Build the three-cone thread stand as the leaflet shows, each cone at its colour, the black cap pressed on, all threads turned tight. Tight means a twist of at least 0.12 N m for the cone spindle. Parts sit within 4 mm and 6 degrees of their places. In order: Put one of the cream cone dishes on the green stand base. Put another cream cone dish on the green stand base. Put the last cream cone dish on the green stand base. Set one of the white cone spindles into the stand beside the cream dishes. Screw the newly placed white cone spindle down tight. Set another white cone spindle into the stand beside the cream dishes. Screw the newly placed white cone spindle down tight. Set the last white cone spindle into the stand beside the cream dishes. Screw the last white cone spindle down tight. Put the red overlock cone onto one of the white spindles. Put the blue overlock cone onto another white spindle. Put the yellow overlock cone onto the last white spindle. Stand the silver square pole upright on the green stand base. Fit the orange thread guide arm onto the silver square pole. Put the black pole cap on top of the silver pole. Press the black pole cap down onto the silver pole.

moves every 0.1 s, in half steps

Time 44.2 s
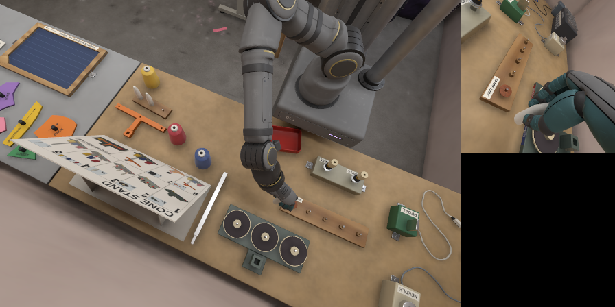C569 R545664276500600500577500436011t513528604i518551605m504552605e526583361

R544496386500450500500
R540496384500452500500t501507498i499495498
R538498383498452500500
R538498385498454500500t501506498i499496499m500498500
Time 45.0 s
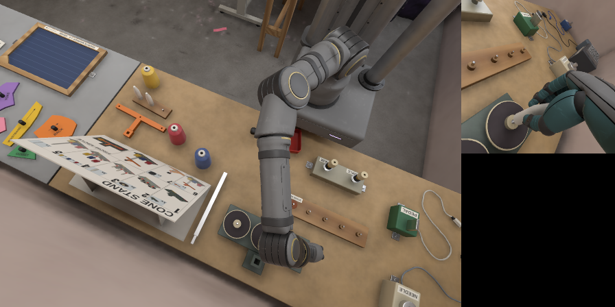C569 R557666244500600501598500479011t513527604i518551605m503552605e536603323

Rt500506499i500496499
Rt500505499
hold
Rt500504499i499497499
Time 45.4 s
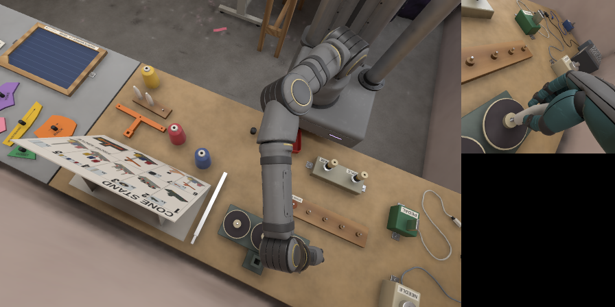C569 R557667243500600500598500480012t513527604i518551605m503552605e537604321

Rt500503499i499498499m500499499
Rt500502499
R498498502i500499500
R498496502t501504499i500497499
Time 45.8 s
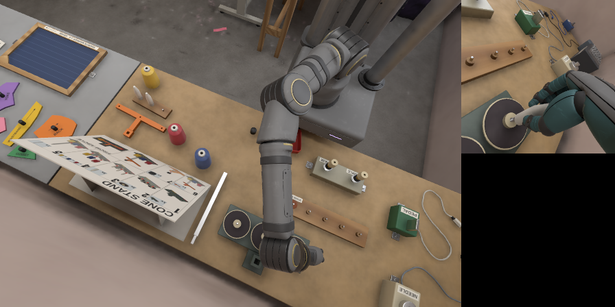C569 R557667243500600500598500480013t513526604i518551605m503552604e537604322

Rt501509497i500495498m501498499
Rt501512496i499492497m501497499
R500498502m501496499
Rt501513496i499491497m500495499
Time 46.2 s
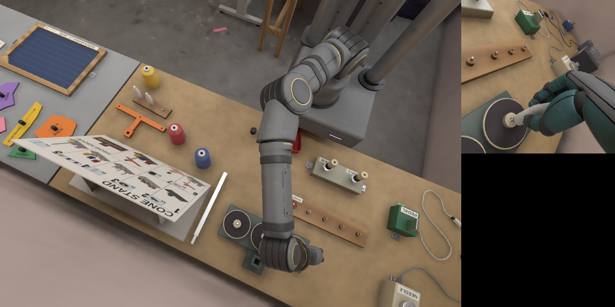C569 R557666243500600500598500480011t513528604i517551605m504552605e537604322

Rt501514495m500495498
Rt501514496
R500504502502500496500t501513496
R502508504505500494500
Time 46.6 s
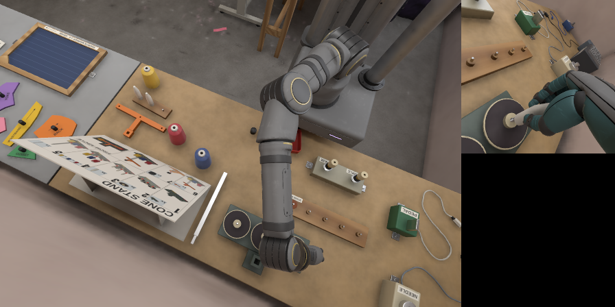C569 R557666243500600500598500480010t513528604i517550605m503551605e536604322

R502512504t501511497i500493498m500496499
R500512504t501509497i500494498m500497499
R500512502t501508498
R498514502t500506498i500495498
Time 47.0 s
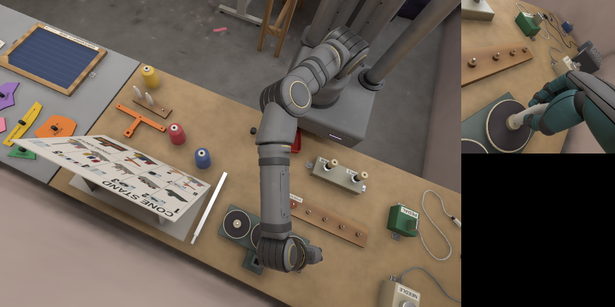C569 R557669244502600502598498480011t513528604i518551605m503552605e536606321

R500514500i500496499m501498499
R500514500t500505498
R500510500i499497499
Rt501507498i499495498m500497499
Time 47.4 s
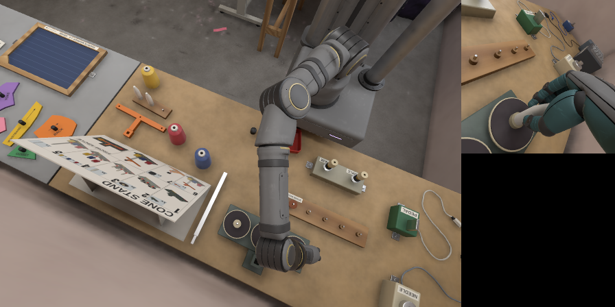C569 R557671244502600502598498480012t513527604i518550605m504552605e537607321

Rt501510497i499495498
Rt501513496i500493498m500496499
Rt502515496
Ri499493497
Rt501513496
Rt501511497i499494498
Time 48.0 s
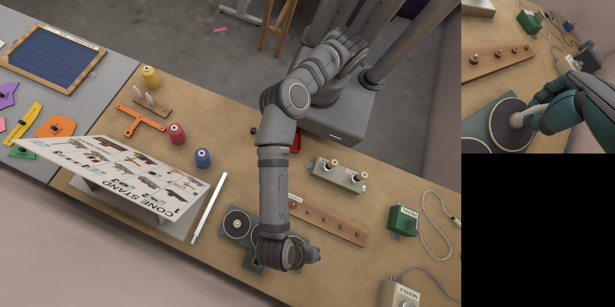C569 R557671244502600502598498480010t513527604i518550604m503551605e537607321

R500502500500508498500
R500502500500526498500t501510497i500495499
R502502500500548500500m500497499
R502502500500570500500
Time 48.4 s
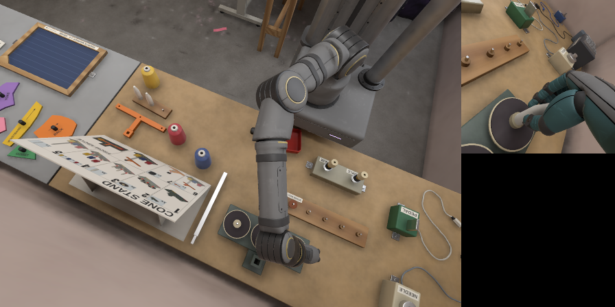C569 R557671244503600502594498465011t513527604i518550605m503551605e534605324

R502502500500584500500e472442557
R502502500500592498500
R502502498500596498500t501510497
R502504498500596498500
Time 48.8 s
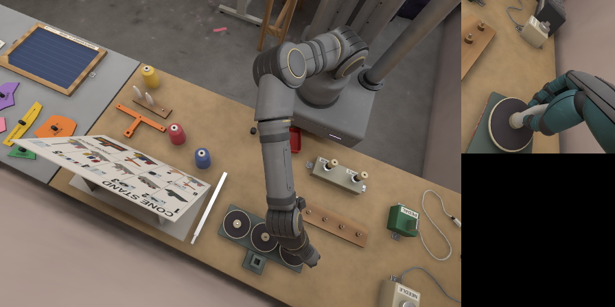C569 R557671244503600501565498424011t513527604i518549605m503551605e532594332

R502504498500596500500
R502504498500596500500
R502506498500596500500
R502506500500594500500
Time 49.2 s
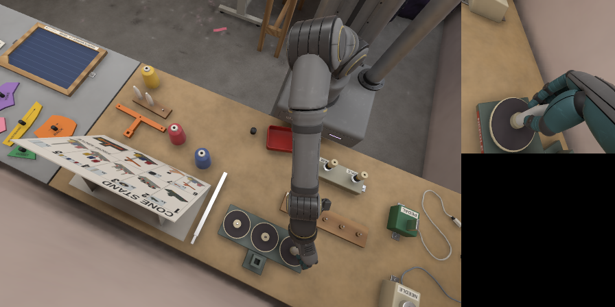C569 R558671243503600500525499403010t511527604i518549605m503551605e544578331

R500504498498592500500
R496500498498590500500
R494496497498588500500t503508498i500498499m501494498
R494496497498588502500
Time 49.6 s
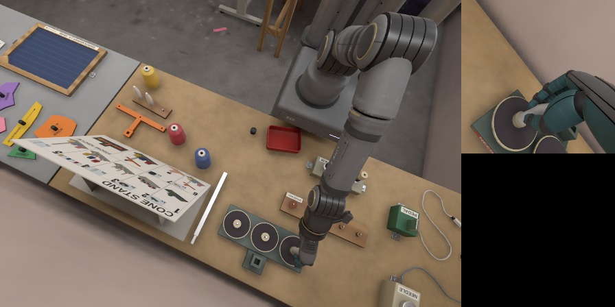C569 R558672243503600499470500405009t513529604i518549605m503553605e571570323

R494496497498590502500
R494494497498592502500
R494494495498594502500t499506498i499496499
R496492496498594504500
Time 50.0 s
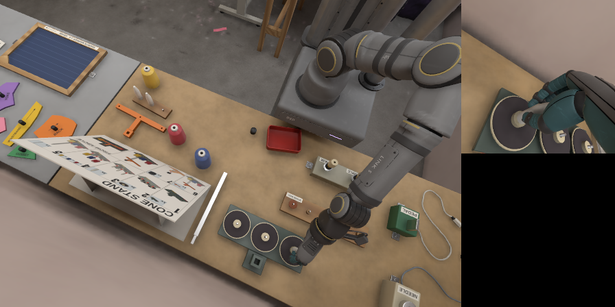C569 R558672243503600498432500427009t516529604i518550605m504552605e601577319

R496492496498596504500
R498494498498596504500
R498494500500596504500
R498494500500596502500t498509497m500496498
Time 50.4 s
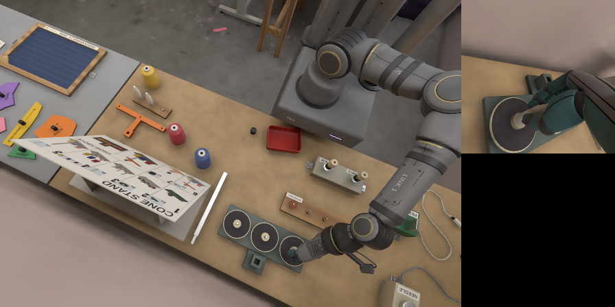C569 R557672242500600497403499478010t514528604i518549605m504552605e617594317

R496496500500596502500
R496496502500594502500
R496496504500594502500
R498496504500584500500
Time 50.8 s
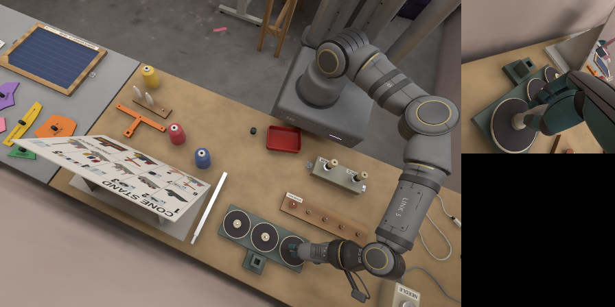C569 R557672242498600497403499523010t512528604i518548605m504553605e613606310

R498496504500572500500
R498496504502548500500
hold
R500496504
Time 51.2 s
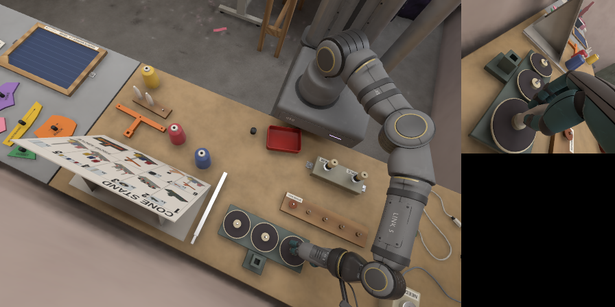C569 R556672242497600499415498553010t512528604i518548605m504553605e603611305

hold
hold
Rt501507498i500498499m500495498
R500496502498498498500t500503500i500499500m500498500
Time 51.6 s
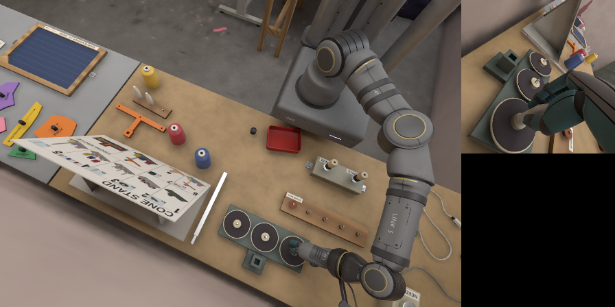C569 R556672242497600499416498554010t513528604i518549605m504553605e603611305

Rt500499500i500501500m500501500
Ri500501500m500502500
R500498502500496500500t500498500i500502500m500502500
R500498502500490500500t500498500i500502500m500502500
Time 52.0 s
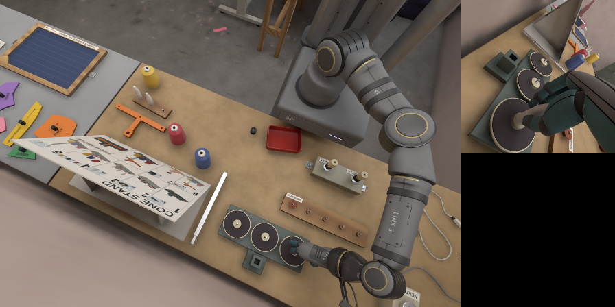C569 R556672242497600498415499553014t513526604i518551605m503555605e603611305

R500498502500472500500t500496500i500504500m500504500
R500498500500454500500i500504500m500503500
R500498500500430500500i500505500e566464537
R500498500500412500500t500498500
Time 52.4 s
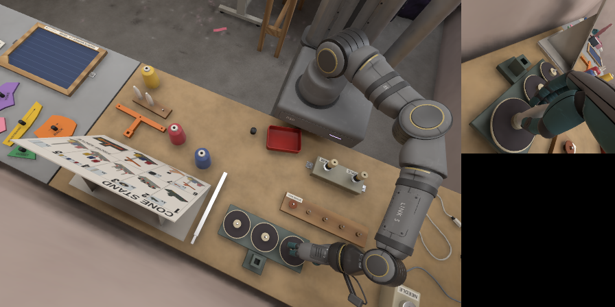C569 R557672242498600498404499528021t513523604i518555605m503558605e610607309

R500498502500400500500t500498500i500503500
R502498502500394500500
R502498502500394500500
R502500502500392502500
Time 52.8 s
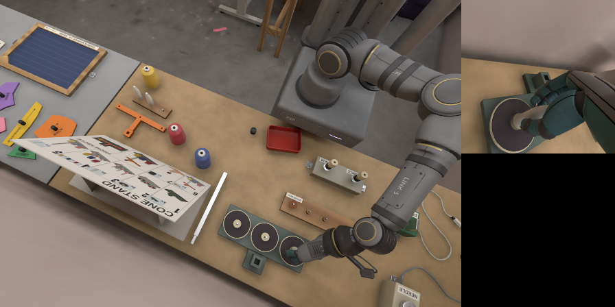C569 R557671242501600497404500471024t513521604i518558605m503558605e617596316

R500500502500394502500
R500500504500394502500
R500498502500398500500
R502496500500400500500
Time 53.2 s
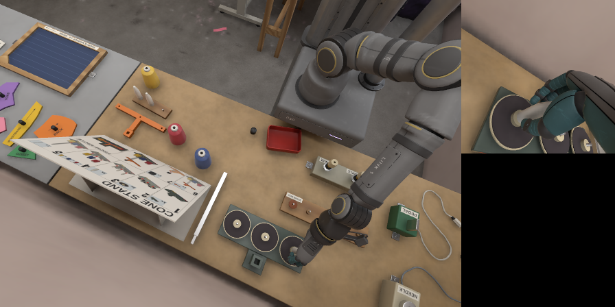C569 R557673243502600500436501423024t513521604i518558605m503558605e603578319

R502492498498406502500
R500488496496410502500
R500488496496412500500
R498488496498412500500
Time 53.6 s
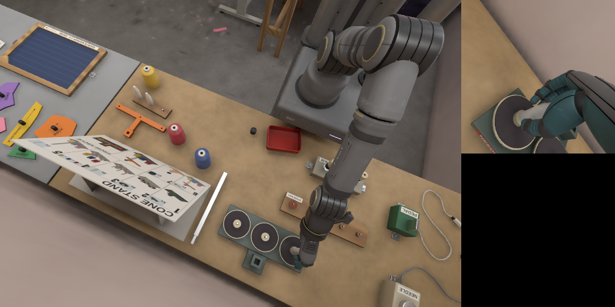C569 R558673243501600501482501402024t513521604i518558605m503558605e574570323

R496488496498410498500
R494488497498404498500
R492488497496400498500
R488488499496396498500
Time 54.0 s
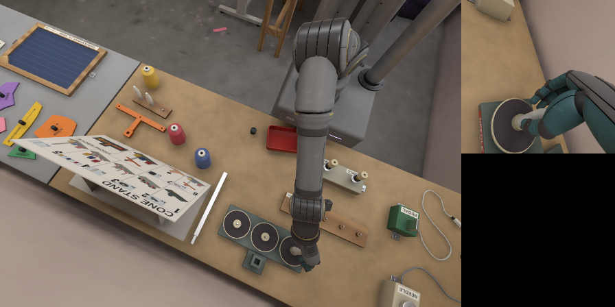C569 R559672243500600501528501404024t513521604i518558605m503558605e546577329

R488492499496396498500
R488496501498394498500
R492498501498394498500
R494500503500392498500
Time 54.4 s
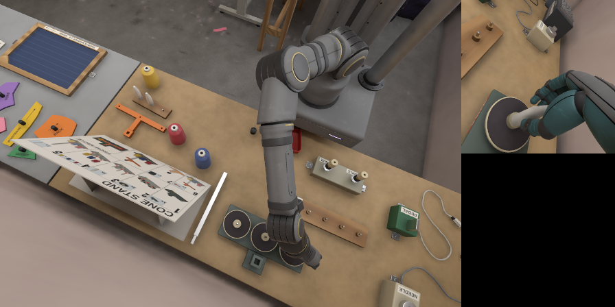C569 R557671243500600500581500442024t513521604i518558605m503558605e533594330

R496502504500394500500
R496502504500404500500
R498500504500418500500
R498500504500444500500
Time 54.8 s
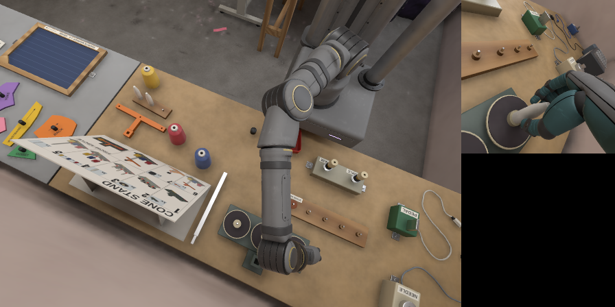C569 R557671243500600499599500485024t513521604i518558605m503558605e538607320

hold
hold
R500498502500496500500
hold
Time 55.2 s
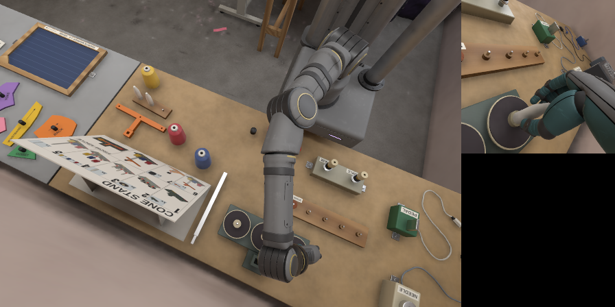C569 R557671243500600499600500499024t513521604i518558605m503558605e541609317

hold
R498500498t500504500i500497500m500495500
Ri500491500
Rt500504500i500493500m500495500
Rt500504500m500495500
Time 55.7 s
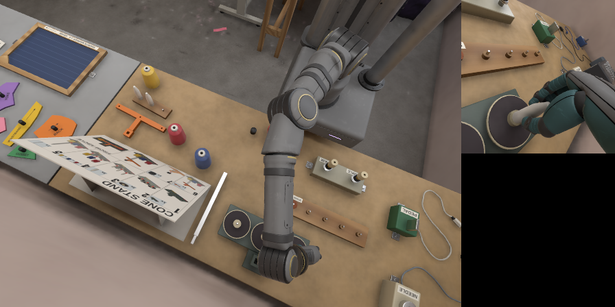C569 R557671243501600499600499499016t513524604i518552605m503553605e541609316

Ri500501500m500495500
R498498500500506500500t499500500i499498500m500499500
R498498500500528500500t500503499i499495499m500500499
R500498500500556500500t500506498i499493498m500500499
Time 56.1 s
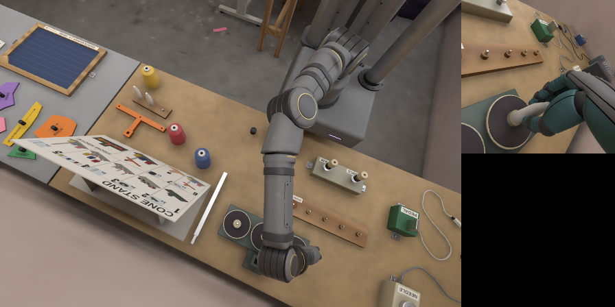C569 R557671243500600500600500495014t513525604i518552606m503550605e540609317

R500498502500592500500t500504499i500495498
R500498502500620500500t501505499i500494498
R500498502500636500500t501506498
R500500502500642500500t501508498i499494498m500499499
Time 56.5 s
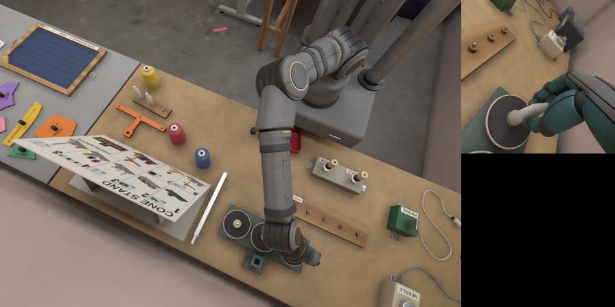C569 R557671243499600500581501441013t512525604i518551605m503550605e533596329

R502502504500642500500t502509497i499494498
R502504504498640500500
R500502502496626500500t504510498i500493498m500498500
R498498502496608500500
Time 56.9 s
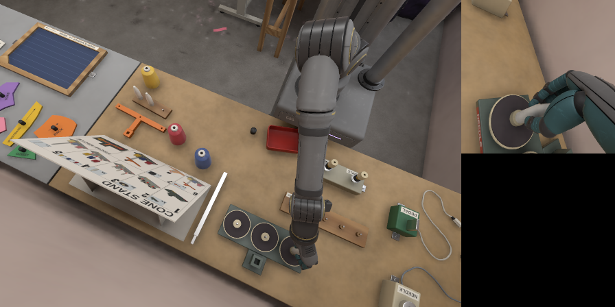C569 R557672243499600502517502401011t511527603i518551605m503551604e551575328

R496496500496594500500m500496499
R496496500498588502500t504507498i499492498
R498496500500588502500
R498496498500588502500e686532471
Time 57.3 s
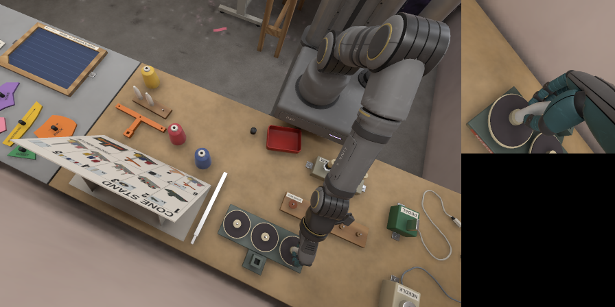C569 R557672244501600501466501406011t513528604i518552606m503550604e579570322

R498496498500592504500
R498496498500608504500e673586480
R500494498499624506500
R500494496499638506500
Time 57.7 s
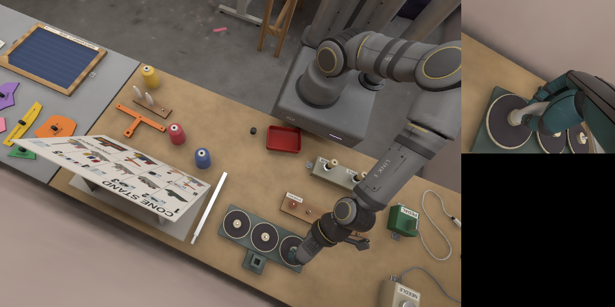C569 R556672243502600501420502440011t515526604i518551606m503548604e606580318

R502494498501642506500t499509497m501500500
R504496498501644506500
R504498500502640504500t500512497i500495498
R504498500502626504500
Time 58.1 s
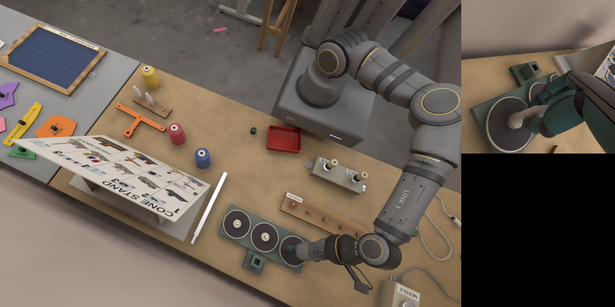C569 R556671243501600500401501515012t511524604i518549605m504549604e611600311

R504498502504602502500
R504498502504566500500t505511497m500497499
hold
hold
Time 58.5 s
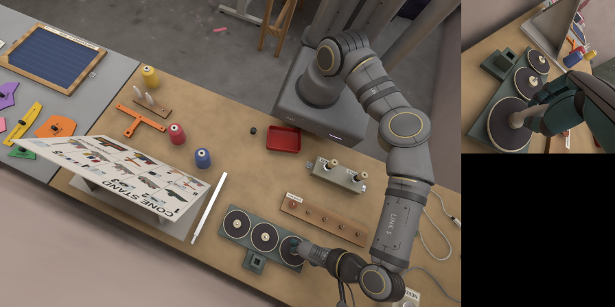C569 R556671243500600500418500557011t511526604i518550605m504550605e599609304

hold
R502498502502500500500
Rt503508498m500497499
Rt503505498i499496498m500498499
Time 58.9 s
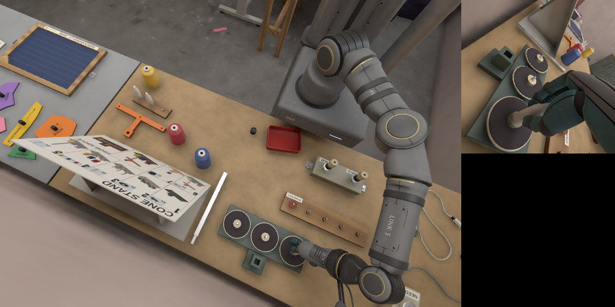C569 R557671243500600501419499559011t513526604i518550605m504550605e599609304

R500498500t501503499i499498499m500499499
Rt499500500i500499500m500501500
Rt499499500i500501500m500501500
Rt499498500m500502500
R500500500500496500500t500498500i500502500m500502500
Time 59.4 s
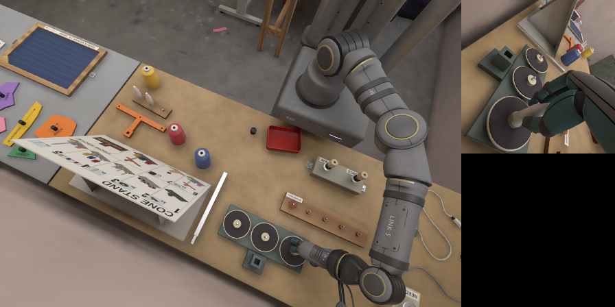C569 R557671243500600501419499559014t513525604i518552606m504551605e599610304

R500500500500492500500t500496500i500503500m500503500
R500500502500476500500i500506500m500506500
R500498502500452498500
R498498502500422498500i500503500
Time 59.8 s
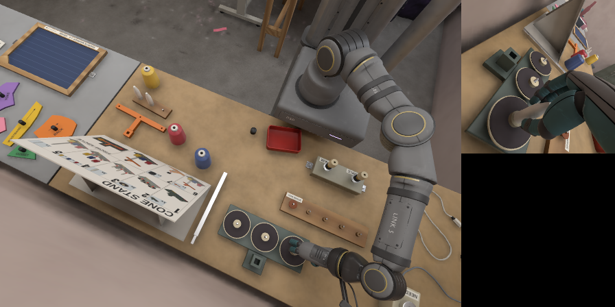C569 R557671243500600501413499549023t512521604i518557605m504557605e602607306

R498498502500394500500
R500498502500374500500i499500500
R500498504500364500500
R500500504500360500500
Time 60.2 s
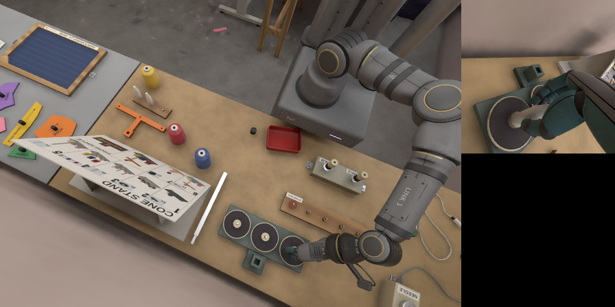C569 R557671243500600501400500497025t512521604i518558605m504558605e613594314

R497502506500358500500m500500501
R500502504498368500500
R502498502498382500500
R502496498496396500500
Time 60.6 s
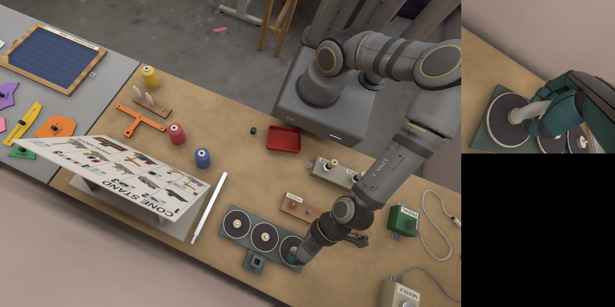C569 R557672244500600502435502424025t512521604i517558605m504558606e599576319

R500492496496406500500
R498490496496410500500
R496490496496412498500
R496490496498410498500e310524544
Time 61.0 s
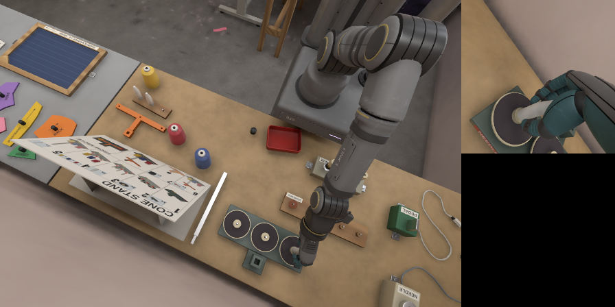C569 R558673244499600502482502402025t512521604i517558605m504558606e571570323

R495488493498396496500e308556548
R495488493498382496500
R491486493497370494500
R488486495495364493500
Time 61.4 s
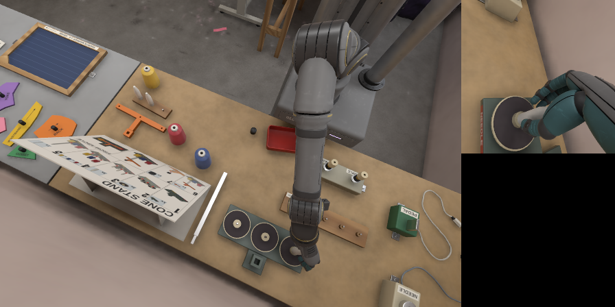C569 R558672243498600503543503410025t512521604i517558605m504558606e543580329

R486490499497362494500
R488496501499366494500
R492500503500380496500
R496502504500402496500
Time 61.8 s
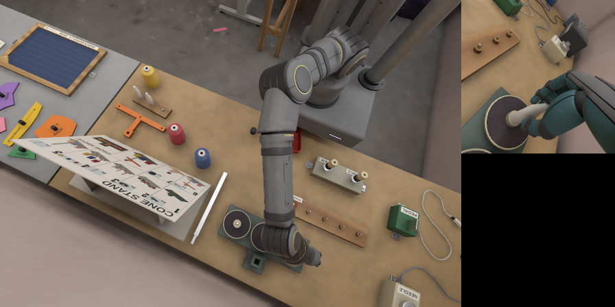C569 R557671243499600500593501463025t512521604i517558605m504558606e536600324

R500502504500436498500
R500502504
hold
hold
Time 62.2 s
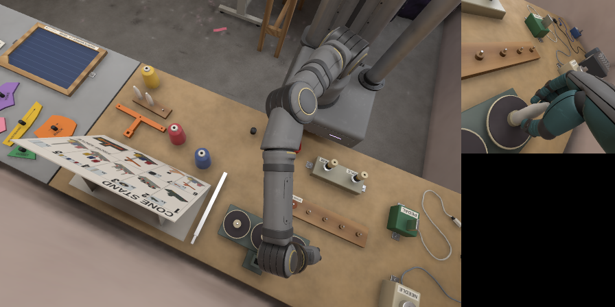C569 R557671243500600500599500489025t512521604i517558605m504558606e540606318

hold
Ri500499500m500499500
Rt500505501i500494500m500494500
Rt500509501
Rt500505501i500494500m500494500
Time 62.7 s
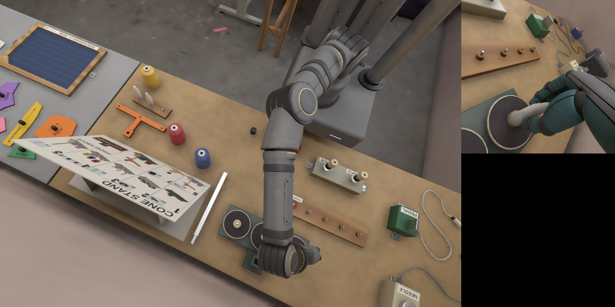C569 R557671243500600500599500490016t512525605i517554606m504553606e540606318

Rt500506500i500494500m500494500
Rt500504498i500497499m500499499
R500498500500504500500t501508497i500495498m500499499
R500500500500526500500t501511496i500494497m500499498
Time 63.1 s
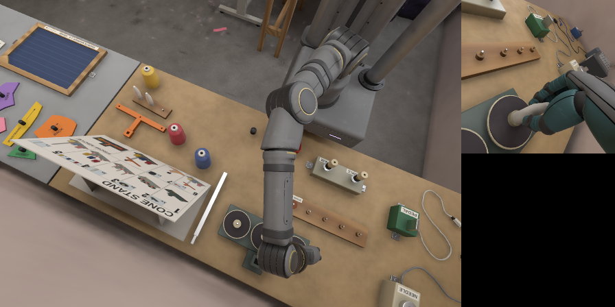C569 R557671243500600500599500489013t512526605i518552606m504551605e540606318

R500498500500554500500i500493498m500498499
R500498500500588500500t501512497m500497499
R500498500500614500500i499493498
R500498500500630500500
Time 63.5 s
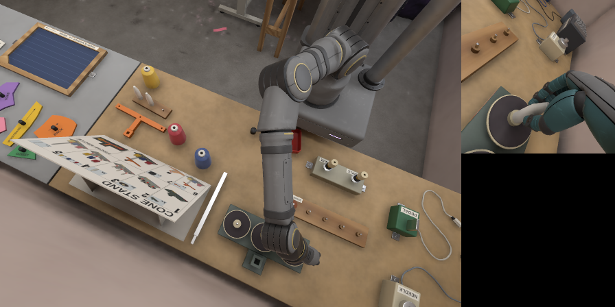C569 R557671243499600501587501451011t512527605i518551605m503549604e535597326

R502500502500638500500t502512496m500499500
R502502502500640500500
R502502502498638500500
R500500502498622500500
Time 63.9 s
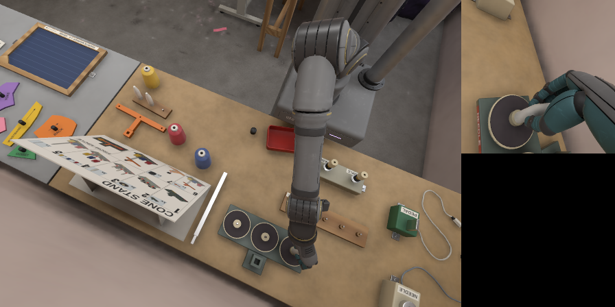C569 R557672243500600502520502402011t510527604i517551605m503550605e546577329

R498498500496606502500
R498498500498594502500t506511497i500493498m500497499
R498498498498590502500
R498498498498588502500
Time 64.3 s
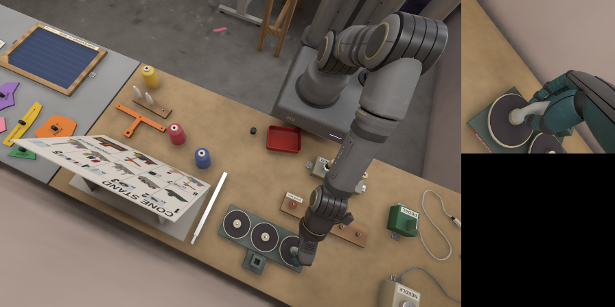C569 R557672244501600501467502406010t512528604i518553605m503550605e574569323

R498496496498586504500e677540477
R498498496500594504500t502509497
R498496496502610504500i499490497
R500496496502626504500
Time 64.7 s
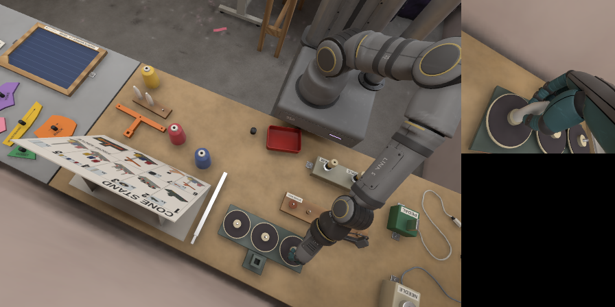C569 R556671244502600501422502437011t514527604i518552605m503548604e601577319

R500496496499636506500
R502496496499638506500t501512497i499493498
R502496496501638506500
R502498498502630504500
